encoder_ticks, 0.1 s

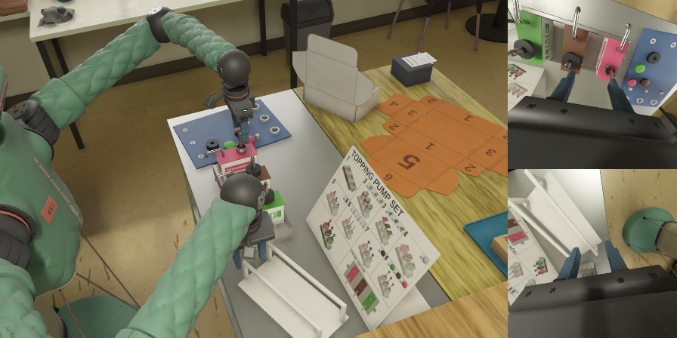R joints 120 61 -108 121 -74 90 -42, 639 -300 201, 0 0 -100, -99 -17 0, 46. L joints 105 42 -87 113 105 -98 -97, 681 119 242, 0 0 -100, -20 98 0, 61. Torso joints 520. Camera 596 -959 1082, 8 73 -68, 99 -16 -6
3409,2744,821,3421,1202,3071,1567,46,3237,2529,1062,3330,3237,938,946,61,520

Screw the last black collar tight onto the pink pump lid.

3408,2744,820,3421,1201,3070,1567,46,3253,2596,1042,3372,3242,944,1203,61,521
